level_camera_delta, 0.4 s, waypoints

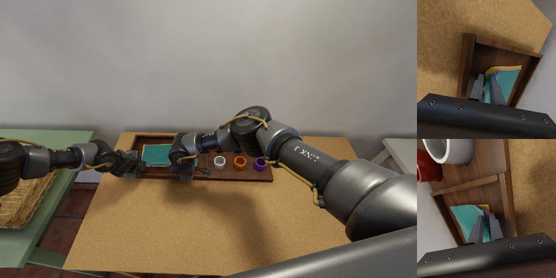R -82 732 453, 2 86 50, -3 50 -86, 15. L -299 732 459, 1 87 50, 2 -50 87, 15. Base. Head -12 50. Camera 1546, 0 77 64, 100 0 0

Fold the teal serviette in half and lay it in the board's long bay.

R500473487500500500511 L499473487500500500511 B500500500
